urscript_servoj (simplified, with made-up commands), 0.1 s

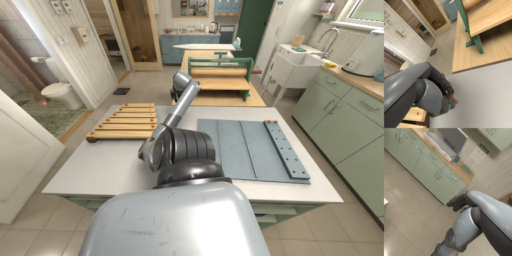R joints 80 53 -44 95 -116 94 -129, 585 -68 337, 0 0 -100, 100 0 0, 96, tips 17 -13 122, 29 106 123, 6 107 125, -18 107 121. L joints -28 32 65 104 12 -94 52, 63 773 129, 1 0 -100, 35 -94 0, 8, tips 16 -35 123, 25 -59 124, 6 -60 124, -14 -43 56. Torso joints 707. Base. Head 83 45. Camera 60 81 585, 9 71 -70, 99 -12 0
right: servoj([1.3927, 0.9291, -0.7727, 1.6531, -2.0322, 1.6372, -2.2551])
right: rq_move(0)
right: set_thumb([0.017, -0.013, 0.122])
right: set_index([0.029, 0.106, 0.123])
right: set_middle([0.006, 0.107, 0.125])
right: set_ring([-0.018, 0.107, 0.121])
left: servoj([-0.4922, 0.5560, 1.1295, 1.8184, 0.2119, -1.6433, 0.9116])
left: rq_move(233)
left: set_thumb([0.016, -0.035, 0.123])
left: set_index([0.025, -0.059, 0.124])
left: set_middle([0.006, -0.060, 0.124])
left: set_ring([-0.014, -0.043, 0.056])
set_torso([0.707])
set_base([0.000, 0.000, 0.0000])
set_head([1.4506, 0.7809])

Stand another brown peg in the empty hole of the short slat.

right: set_index([0.029, 0.106, 0.124])
left: servoj([-0.5281, 0.5237, 1.2129, 1.7933, 0.2072, -1.6360, 0.9050])
left: rq_move(255)
left: set_thumb([0.019, -0.051, 0.117])
left: set_index([0.024, -0.051, 0.121])
left: set_middle([0.006, -0.052, 0.120])
left: set_ring([-0.013, -0.043, 0.056])
set_base([0.000, 0.000, 0.0001])
